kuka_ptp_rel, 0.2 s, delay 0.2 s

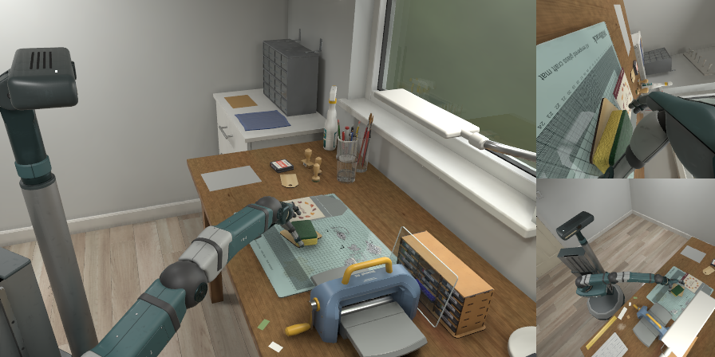R joints -88 70 28 26 -43, 109 859 38, 43 39 -81, -51 85 13, 96, tips 15 -22 118, 21 116 118, 4 116 119. Torso joints 415. Camera 559 -225 851, -40 78 -47, 89 45 -1

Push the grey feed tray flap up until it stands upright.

PTP_REL {A1 0.91, A2 -9.10, A3 13.20, A4 -3.79, A5 -8.76}
SET_thumb({thumb_x -0.1, thumb_y 1.3, thumb_z -0.2})
SET_index({index_x 0.0, index_y -5.1, index_z -0.4})
SET_middle({middle_x 0.0, middle_y -2.9, middle_z -0.6})
